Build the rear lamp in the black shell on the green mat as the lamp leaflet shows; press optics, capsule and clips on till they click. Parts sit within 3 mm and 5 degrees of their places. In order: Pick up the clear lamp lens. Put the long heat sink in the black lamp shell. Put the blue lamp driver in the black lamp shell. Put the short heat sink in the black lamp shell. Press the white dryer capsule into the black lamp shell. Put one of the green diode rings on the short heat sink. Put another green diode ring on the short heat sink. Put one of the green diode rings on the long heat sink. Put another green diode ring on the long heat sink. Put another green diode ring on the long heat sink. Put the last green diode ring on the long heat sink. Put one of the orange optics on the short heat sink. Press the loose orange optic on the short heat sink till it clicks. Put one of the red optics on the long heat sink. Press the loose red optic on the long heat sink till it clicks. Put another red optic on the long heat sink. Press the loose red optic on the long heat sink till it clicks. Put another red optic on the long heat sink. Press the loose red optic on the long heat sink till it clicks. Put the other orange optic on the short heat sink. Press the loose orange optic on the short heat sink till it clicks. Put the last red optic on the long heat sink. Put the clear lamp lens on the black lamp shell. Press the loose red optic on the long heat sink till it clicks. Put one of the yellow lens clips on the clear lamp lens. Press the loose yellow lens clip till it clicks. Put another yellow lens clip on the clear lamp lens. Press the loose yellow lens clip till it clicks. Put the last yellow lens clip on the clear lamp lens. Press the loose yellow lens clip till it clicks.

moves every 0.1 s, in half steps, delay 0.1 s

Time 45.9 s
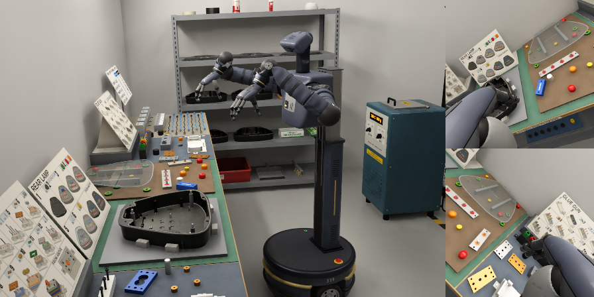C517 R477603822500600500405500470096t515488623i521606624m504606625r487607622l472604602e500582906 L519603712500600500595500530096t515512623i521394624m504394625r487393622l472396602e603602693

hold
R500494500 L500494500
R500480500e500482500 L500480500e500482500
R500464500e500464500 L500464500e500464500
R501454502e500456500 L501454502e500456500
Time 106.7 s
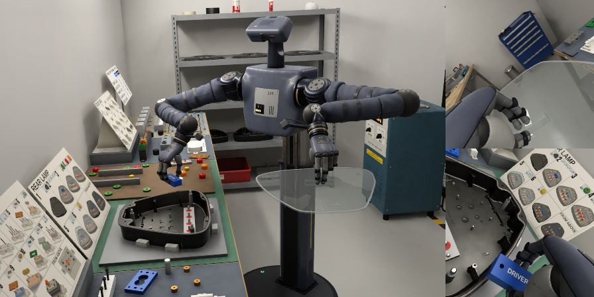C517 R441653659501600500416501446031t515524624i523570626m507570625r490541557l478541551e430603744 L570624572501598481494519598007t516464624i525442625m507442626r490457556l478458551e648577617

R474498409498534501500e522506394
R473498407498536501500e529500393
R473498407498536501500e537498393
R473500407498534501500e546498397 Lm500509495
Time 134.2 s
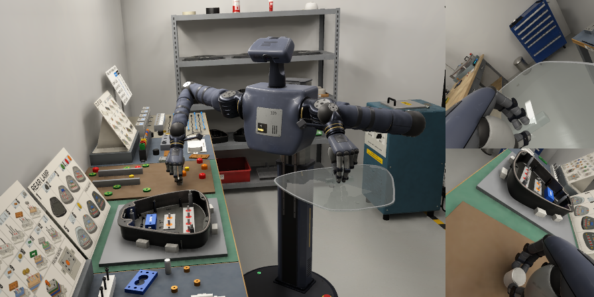C517 R444673715500600500491500400020t515530624i524565625m506565625r490540563l479539557e455591812 L586624574503598482484519597007t516464624i524443625m507443625r490457556l478458551e658597625

R499446496r500500497l500500498
R499430487r500500497l500500498e512506508
R500428466500504500500
R500436436500514500500r500501497l500501498
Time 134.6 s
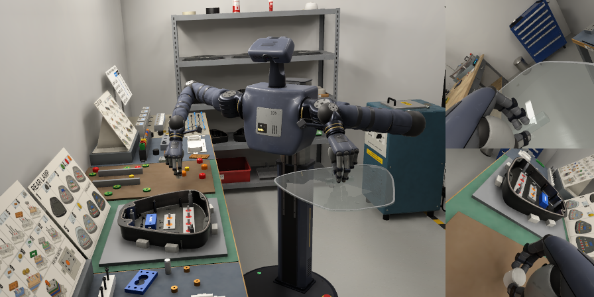C517 R444658712500600500490500400020t515530624i524564625m506565625r490540559l479540554e456592813 L586624574503598482484519597007t516464624i524443625m507443625r490457556l478458551e658597625

R498456412500524500500
R496476398500528500500
R498490393500530500500r500501499l500501499
R499494392500532500500
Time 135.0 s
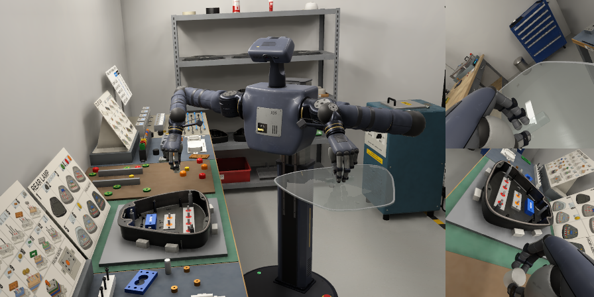C517 R444652694500600501474501403020t515530624i524564625m506565625r490541557l478541552e437598794 L586624574503598482484519597007t516464624i524443625m507443625r490457556l478458551e658597625

R500498394498532501500
R500500394498532501500r499501499l500501499e442520365
R500500394499532498500e458512359
R499498392500530500500
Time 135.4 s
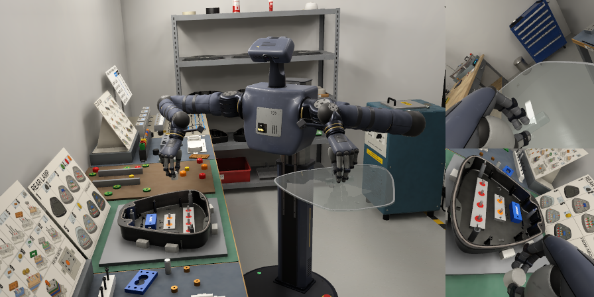C517 R444652671500600500452500412020t515530624i524564625m506565625r490542556l478542551e425602764 L586624574503598482484519597007t516464624i524443625m507443625r490457556l478458551e658596625

R500500394500530500500
R500500394498530501500
R500500394498530501500
R500500394498532501500
